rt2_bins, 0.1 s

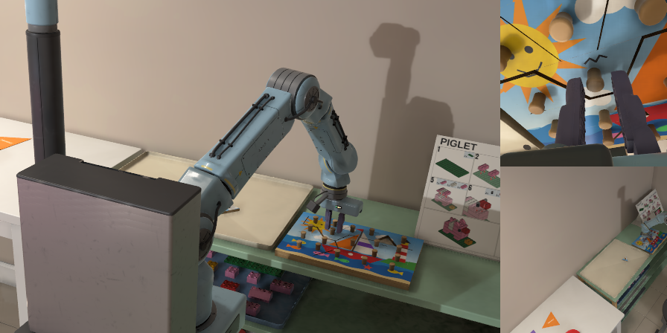R 626 -171 45, -1 -1 -100, -13 -99 1, 22. Base. Camera -911 -489 859, 87 31 -39, 37 -93 7

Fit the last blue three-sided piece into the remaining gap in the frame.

0 128 131 134 128 128 128 176 128 128 128
